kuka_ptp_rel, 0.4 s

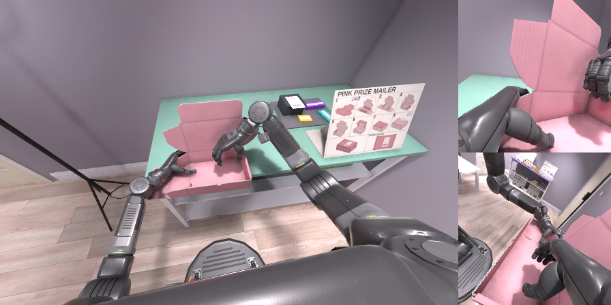R joints 41 21 -30 96 75 -98 -39, 415 -74 901, -16 3 -99, 3 100 3, 53, tips 15 13 125, 21 81 126, 4 81 125, -12 81 121, -28 96 106. L joints 8 13 -8 88 88 -41 -25, 495 78 823, 16 -85 -50, -91 7 -42, 74, tips 27 -3 123, 21 -92 126, 4 -92 126, -12 -93 122, -27 -95 107. Torso joints 306. Base. Head -10 50. Camera 80 -13 1390, 61 -11 -79, -17 -98 1

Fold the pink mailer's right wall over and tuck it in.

R: PTP_REL {A1 -3.42, A2 -1.50, A3 -1.53, A4 -6.15, A5 -4.25, A6 4.49, A7 -6.94}
R: GRIP(67.3)
R: SET_thumb({thumb_x -0.1, thumb_y -6.2, thumb_z 0.0})
R: SET_index({index_x 0.0, index_y 5.3, index_z 0.0})
R: SET_middle({middle_x 0.0, middle_y 5.3, middle_z 0.0})
R: SET_ring({ring_x 0.0, ring_y 6.4, ring_z 0.0})
R: SET_little({little_x 0.0, little_y 2.8, little_z -1.7})
L: PTP_REL {A1 0.01, A2 0.04, A3 -0.01, A4 0.12, A5 -0.07, A6 0.01, A7 0.15}
L: GRIP(86.4)
